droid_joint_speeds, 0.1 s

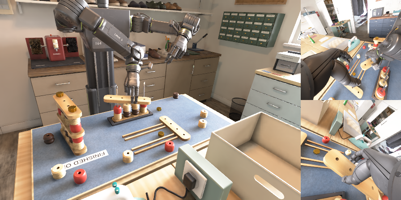R joints 105 6 -128 97 68 -73 126, 528 -30 176, -1 -4 -100, 88 -48 0, 44, tips 12 11 105, 20 68 105, 5 68 105, -8 35 47, -18 35 43. L joints 80 54 -71 99 104 -61 15, 530 134 342, -26 -37 -89, -82 58 0, 57, tips 12 -4 105, 20 -74 105, 5 -74 105, -8 -34 55, -18 -33 50. Torso joints 882. Base. Camera 1161 -347 526, -75 48 -45, 51 86 5

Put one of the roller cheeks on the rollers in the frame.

[0.30, -0.03, 0.17, 0.48, -0.12, 0.17, -0.43, 0.64, 0.000, 0.000, 0.000, 0.000, 0.000, 0.000, 0.000, 0.000, 0.000, 0.000, 0.000, 0.000, 0.000, 0.000, 0.000, 0.01, -0.01, 0.00, -0.01, 0.00, -0.01, 0.00, 0.28, 0.000, 0.000, 0.000, 0.000, 0.000, 0.000, 0.000, 0.000, 0.000, 0.000, 0.000, 0.000, 0.000, 0.000, 0.000, -0.003, 0.000, 0.000, 0.00]
